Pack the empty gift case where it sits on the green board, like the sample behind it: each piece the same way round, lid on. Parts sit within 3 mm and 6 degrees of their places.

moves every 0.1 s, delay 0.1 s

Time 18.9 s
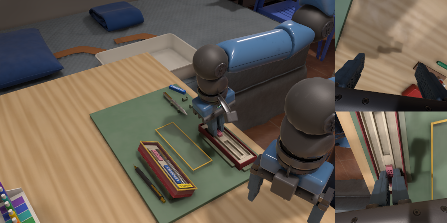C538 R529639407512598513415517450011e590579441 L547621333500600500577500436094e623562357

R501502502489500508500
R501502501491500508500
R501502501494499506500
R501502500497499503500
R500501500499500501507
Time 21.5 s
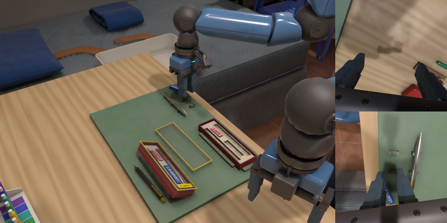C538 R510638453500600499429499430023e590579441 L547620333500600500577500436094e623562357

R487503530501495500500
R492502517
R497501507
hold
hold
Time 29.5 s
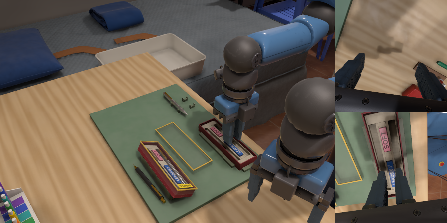C538 R536634396500600498586501551019e598579447 L547620333500600500577500436094e623562357

R472500539498500498500
R470500541498500499500
R469500542498500499500
R469501543498500499500
R469502543499500499500
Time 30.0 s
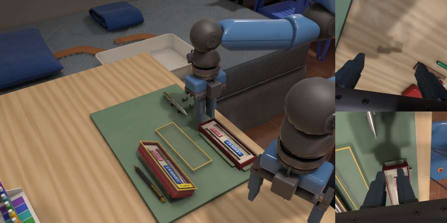C538 R520634418503600494586500551023e596579443 L547620333500600500577500436094e623562357

R469503543499500499500
R469504543498500499500
R469505542
R470505540499499499500
R473504537499499499500
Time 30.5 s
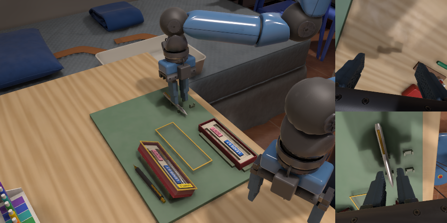C538 R504637441505599490586500551023e582579442 L547620333500600500577500436094e623562357

R481503527499500499500
R490501515
R496500506
hold
hold
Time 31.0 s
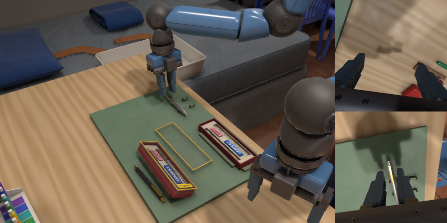C538 R496638451507599488586500551023e571577445 L547620333500600500577500436094e623562357

hold
hold
R500502500
R500504499
R500505499
R500505500
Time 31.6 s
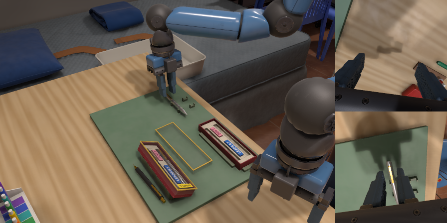C538 R496639451507599489586500551023e571577445 L547620333500600500577500436094e623562357

R501505500
R501505500
R500505500
hold
R500501500
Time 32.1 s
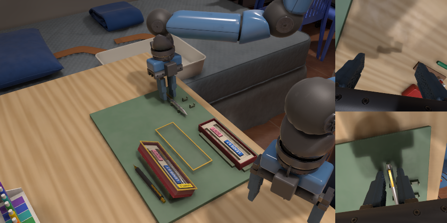C538 R497642451507599489586500551023e571577445 L547620333500600500577500436094e623562357

R500500500500500500485
hold
hold
hold
hold
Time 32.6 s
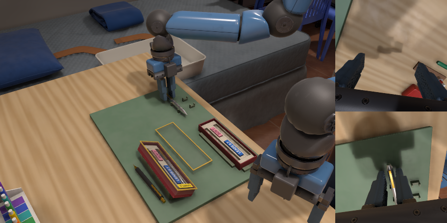C538 R496642451507599489586500551012e571577445 L547620333500600500577500436094e623562357

hold
hold
R501500500500500500497
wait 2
R500491500
R501483499
R504477496
R509477490501500501500
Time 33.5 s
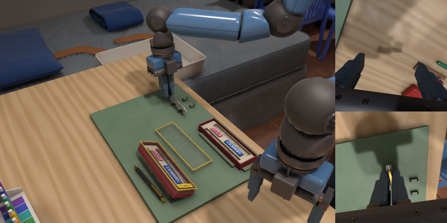C538 R497638451507599489586500551010e572577444 L547620333500600500577500436094e623562357

R519485478502500501500
R531495467503500501500
R537499460503500502500
R538500458503500502500
R538500457503500502500
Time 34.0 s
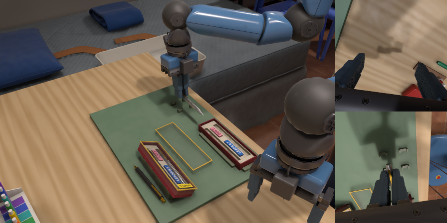C538 R509632437504600493586500551010e586579441 L547620333500600500577500436094e623562357

R538500457502500502500
R537501459502500501500
R534501463502500501500
R524503474501500501500
R513506485
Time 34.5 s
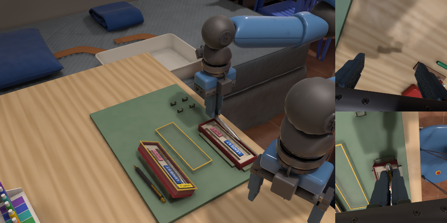C538 R529632415501600499586500551010e602578446 L547620333500600500577500436094e623562357

R505508493500500500500
R501508498
R500505500
hold
R500500500
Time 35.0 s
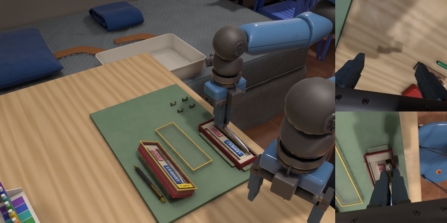C538 R532635411500600500586500551010e603578448 L547620333500600500577500436094e623562357

hold
R500500500
R500502500
R500504500500501500500
R500505499
R500505499
R501504499
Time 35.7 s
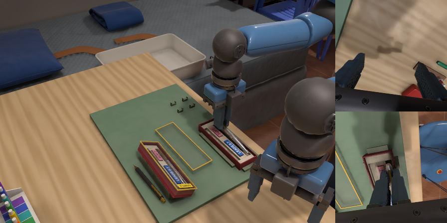C538 R532637410500600500586500551010e603578448 L547620333500600500577500436094e623562357

R501503499
R501502499499500500507
hold
hold
hold
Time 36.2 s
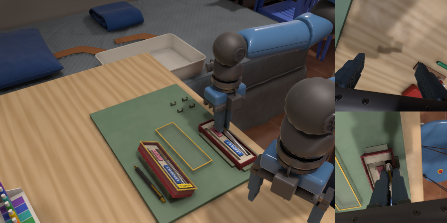C538 R533639410500600499586500551012e603578448 L547620333500600500577500436094e623562357

hold
hold
R496491497
R489482493500499499500
R475476485500499498500
R463475477499499498500
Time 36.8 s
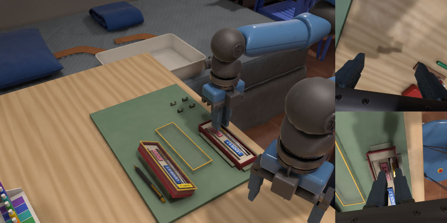C538 R531635408501600499586500551017e601578447 L547620333500600500577500436094e623562357

R456483472499498497500
R454493471499498497500
R454498471499498497500
R454499471499498498500
R454499471499498498500
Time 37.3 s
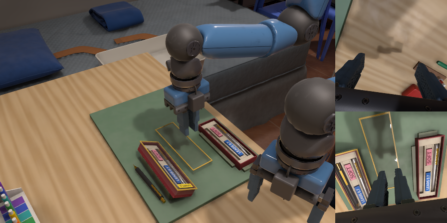C538 R507628394506600498584496554017e574577433 L547621333500600500577500436094e623562357

R455500471498498498500
R456502472498498498500
R460506475499498498500
R471517483
R484526490499500500500
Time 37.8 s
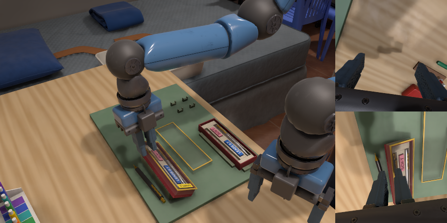C538 R483629379511599496582493557017e547564418 L547620333500600500577500436094e623562357

R495523497499500500500
R500514500
R501507501
hold
hold
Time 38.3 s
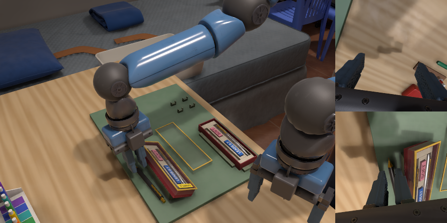C538 R479639376512599495582493557017e540559415 L547620333500600500577500436094e623562357

hold
R501502501
R502504501
R502505502
R501505501
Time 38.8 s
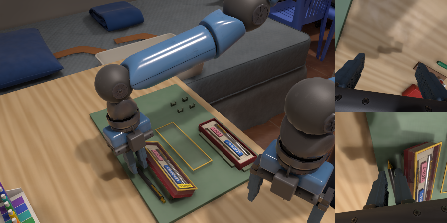C538 R479640377512599495582493557017e540559415 L547620333500600500577500436094e623562357

R500505500
R500505500
R500506500
R500505500
R500503500
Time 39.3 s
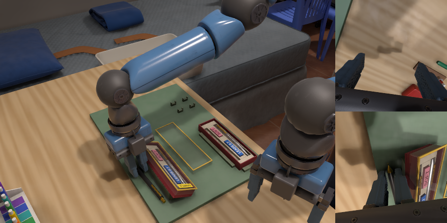C538 R479643377512599495582493557017e539558415 L547620333500600500577500436094e623562357

hold
hold
R500500500501500500491
hold
hold
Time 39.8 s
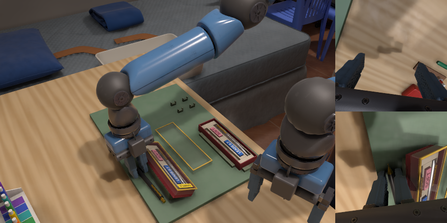C538 R479644377512599496582493557017e538557414 L547620333500600500577500436094e623562357

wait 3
R501500500500500500497
hold
hold
R500498500
R500491500
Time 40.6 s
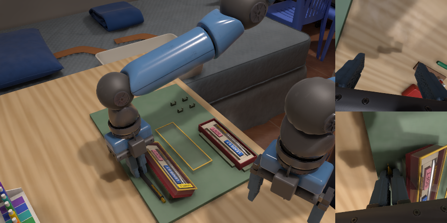C538 R479644377512599496582493557010e538557414 L547620333500600500577500436094e623562357

R500483500
R503473501500504500500
R507465502500511500500
R515465503501523500500
R522471504501535500500
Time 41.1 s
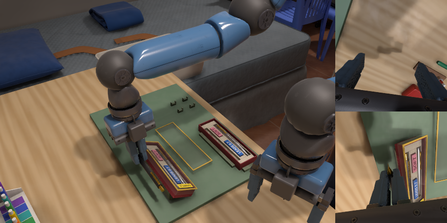C538 R481631377511599495588493547010e544562417 L547621333500600500577500436094e623562357

R527483505501542500500
R528494505502545500500
R528499505502546499500
R528500505502546499500
R528501506502546499500
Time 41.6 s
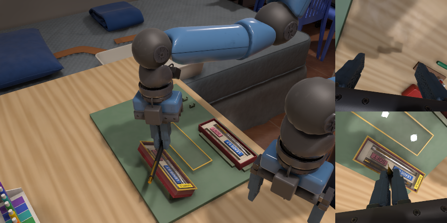C538 R495624380504600491595493468010e560572424 L547620333500600500577500436094e623562357

R528501506501546499500
R528500506501546498500
R528500506501546498500
R528500506501546498500
R528500506500545498500
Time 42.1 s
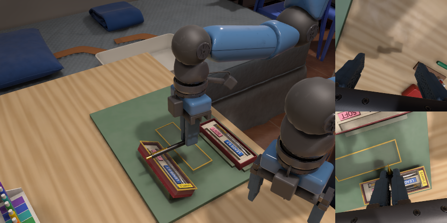C538 R511624383499600493536493407010e575577431 L547620333500600500577500436094e623562357

R528500505500545498500
R528500506500546498500
R528500506499546498500
R528500506499545498500
R527503505499544498500
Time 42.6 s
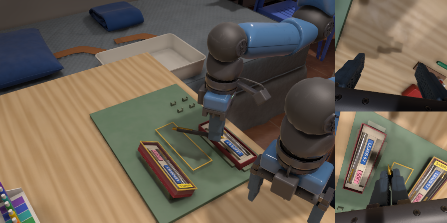C538 R526625386496600494452493412010e588579439 L547620333500600500577500436094e623562357

R525507505499540499500
R517517504499528499500
R509525502499516499500
R504523500500507500500
R501515500500502500500
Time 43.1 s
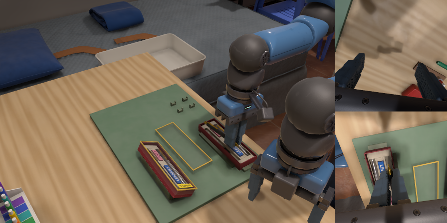C538 R536633388495600495414493449010e596579446 L547620333500600500577500436094e623562357

hold
R500501500
hold
hold
R500501500
